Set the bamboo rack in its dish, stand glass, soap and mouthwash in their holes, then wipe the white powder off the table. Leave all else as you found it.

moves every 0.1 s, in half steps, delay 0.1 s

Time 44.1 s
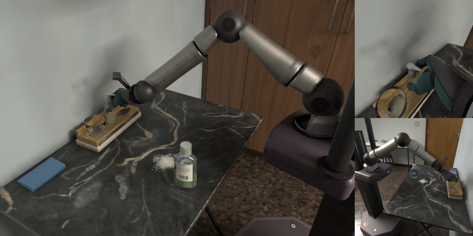C532 R429650514428569500498498600030t515522624i524566625m506569625r490543556l478542551e539562489

R502514500
R502514500
R502512500
R500512500
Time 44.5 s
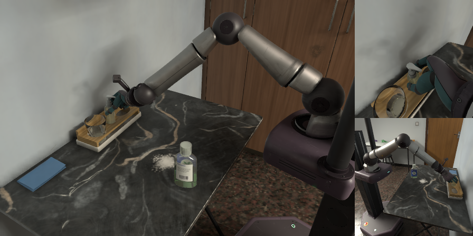C532 R429652514428569500498498600030t515522624i524566625m506569625r490543556l478542551e538564489

R502510500
hold
hold
hold
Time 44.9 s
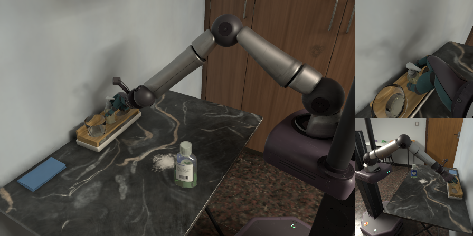C532 R429654514427569500498498600030t515522624i524566625m506569625r490543556l478542551e537565489

R502502500t501510498i499496499m500494498
R502500500t500502500i500499500m500499500
Rt499498500i500502500m500502500
Rt499497500i500504500m500504500
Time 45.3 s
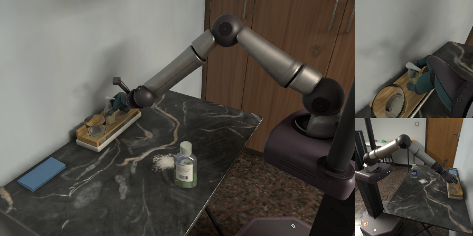C532 R429654515427569500498498600032t516521624i524566625m506570625r490543556l478542551e537565489

Rt499493500i500510500m500508500r500499501l500499501
Rt500490500i500513500m500510500r500499502
Rt500494500m500507500r500498506l501498505
Rt500498500r500499504l501499504
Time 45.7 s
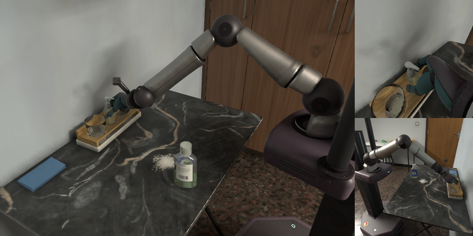C532 R429654514428569500498498600048t515514625i524576625m506578625r490542557l478541551e537565489

Ri500501500r500499506l501498504
Rr500499505l501499503
R506494499t500495500i500505500m500505500r500498503
R521476496500502500500t500491500i500509500m500509500r500500502l500500502
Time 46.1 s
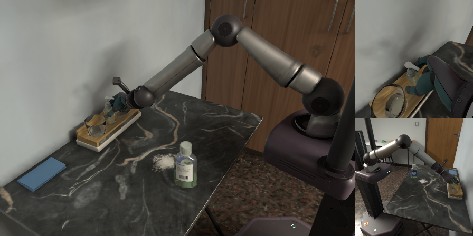C532 R429654514428569500498498600054t515512625i524581625m506581625r490541564l479539557e537565489

R541454490500504500500
R567434475500510500500l500500501
R587424455498514500500l500500501
R599430432498518500500
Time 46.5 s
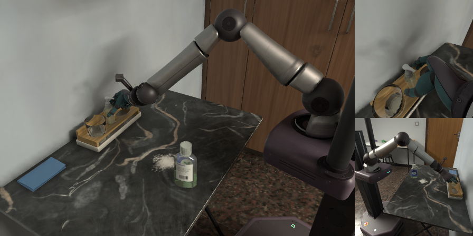C532 R433649513428569501500498600071t515504625i524590625m506590625r490540566l479539559e541559489

R605438416498520498500
R604452402498524498500
R603462394498526498500
R602470388498526498500
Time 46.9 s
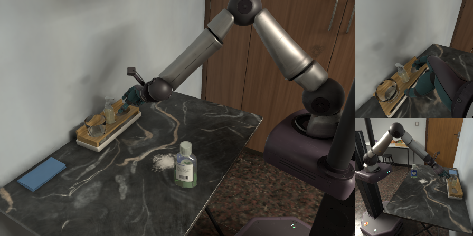C532 R449639502428569508510499600072t515503625i524590625m506590625r490541566l478539559e548546483

R600476386498526498500
R600478384498526498500
R600480384498528498500
R598480383498528498500
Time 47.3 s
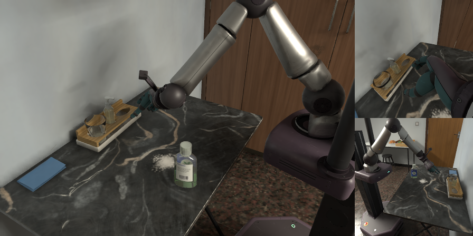C532 R464635485431570517524500597072t515503625i524590625m506590625r490541566l478539559e552539474

R598480383498528498500
R599480381498526496500
R599480381498526496500
R599480381498526496500
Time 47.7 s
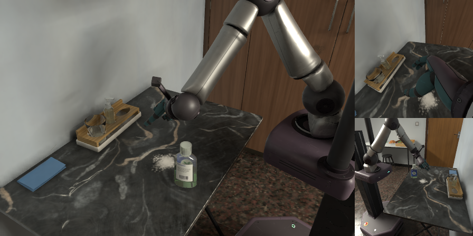C532 R479632468434571527538500593072t515503625i524590625m506590625r490541566l478539559e553535465

R596480383498526498500
R594482389498526498500
R587482396498524498500
R578484407498522498500
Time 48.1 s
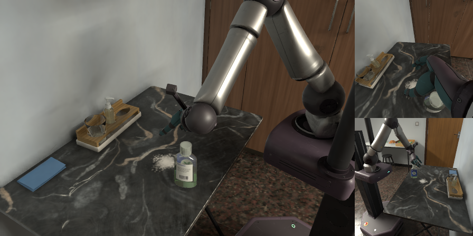C532 R494629450440572535550500587072t515503625i524590625m506590625r490541566l478539559e553534457

R569486419500520498500
R557488431500516498500
R546492446500512500500
R530494465
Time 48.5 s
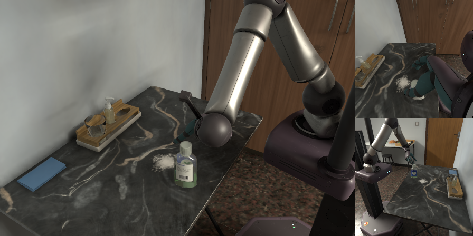C532 R505627437444572541559500581072t515503625i524590625m506590625r490541566l478539559e552535450

hold
hold
hold
hold
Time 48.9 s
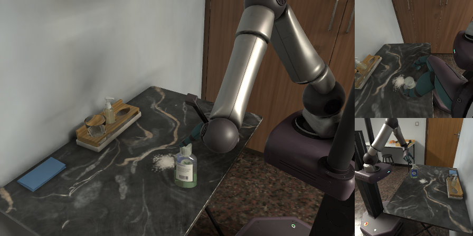C532 R509626433446572543562500579072t515503625i524590625m506590625r490541566l478539559e552535448

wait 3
R502500502
hold
hold
R497520506t500504500i500495500m500495500
R493538511500502498500
R488554515t500504500i500495500m500495500
R486556517t500504500i500495500m500495500
